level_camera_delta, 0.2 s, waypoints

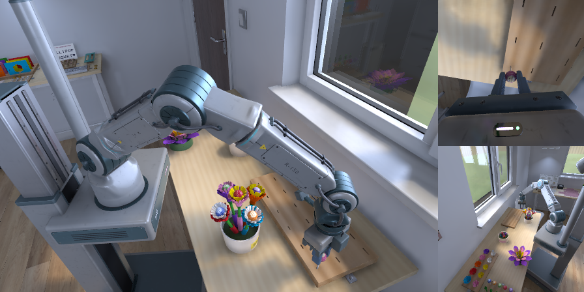R 202 642 384, 0 100 -1, 81 1 59, 24. Base. Camera 704, -5 59 81, 100 9 0

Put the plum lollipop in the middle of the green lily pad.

R500481500501499500497 B500500500
